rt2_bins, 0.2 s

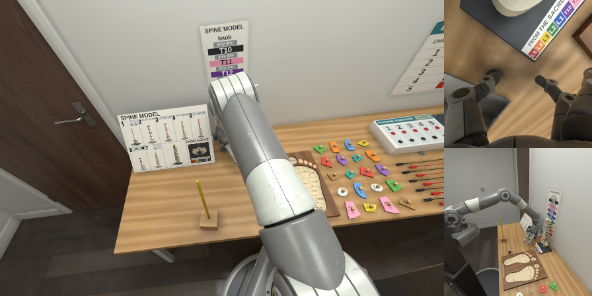R 490 -484 37, -11 5 -99, -91 39 12, 72, tips 0 -49 176, 30 125 157, 0 46 178, -30 123 159. Base. Camera 156 71 858, 35 -53 -77, -88 -47 -8

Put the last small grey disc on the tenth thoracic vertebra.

0 118 147 128 128 128 128 134 128 128 128 128 128 128 128 128 128 128 128 128 128 128 128
